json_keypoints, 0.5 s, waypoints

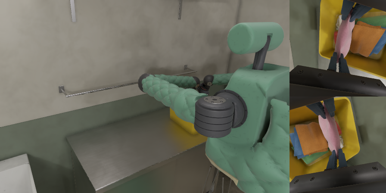R 707 -533 225, 45 -7 -89, 85 -27 45, 7. L 741 -429 224, 40 -19 -90, -86 27 -44, 8. Base. Camera -270 881 948, 70 -60 -40, -64 -77 3
{"right": {"points": [653.8, -525.3, 331.9, 695.6, -529.7, 218.7, 719.0, -537.1, 231.0]}, "left": {"points": [692.8, -405.7, 331.3, 728.8, -425.2, 217.7, 752.9, -432.8, 230.1]}, "base": [0.0, 0.0, 0.000]}

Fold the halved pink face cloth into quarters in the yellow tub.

{"right": {"points": [635.9, -523.1, 290.5, 690.4, -530.9, 183.2, 710.2, -537.2, 196.5]}, "left": {"points": [674.4, -401.8, 289.3, 724.2, -426.6, 182.3, 743.6, -432.7, 195.5]}, "base": [-0.1, 0.1, 0.000]}
